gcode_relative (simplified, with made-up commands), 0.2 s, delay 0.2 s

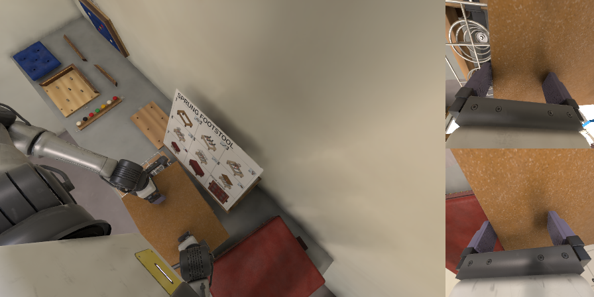R 77 58 244, -5 18 -98, 22 96 16, 94. L 127 310 245, 5 -17 -98, -23 -96 15, 94. Base. Camera 201 36 1005, 26 23 -94, 66 -75 0

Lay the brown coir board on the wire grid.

T1 G91 G1 X2.3 Y7.3 Z-5.4 A0.0 B0.0 C1.7 S93.7
T2 G91 G1 X-4.6 Y7.9 Z-5.4 A0.0 B0.1 C1.4 S93.9
